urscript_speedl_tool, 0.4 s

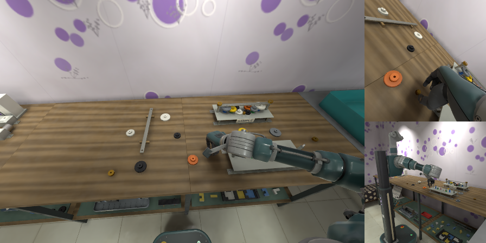R 130 550 320, 0 100 0, -32 0 95, 13, tips 15 27 124, 15 67 126, 6 44 74, -10 40 66, -21 40 60. Base. Camera 591, 0 74 67, 100 0 0

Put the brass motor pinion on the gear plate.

speedl(in_tool([0.002, -0.001, 0.058, 0.00, 0.00, 0.00]), a=5)
rq_move(228)
set_thumb([-0.001, 0.006, 0.000])
set_index([0.000, -0.007, 0.000])
set_middle([0.000, 0.000, 0.000])
set_ring([0.000, 0.000, 0.000])
set_little([0.000, 0.000, 0.000])
set_base([0.000, 0.000, 0.000])
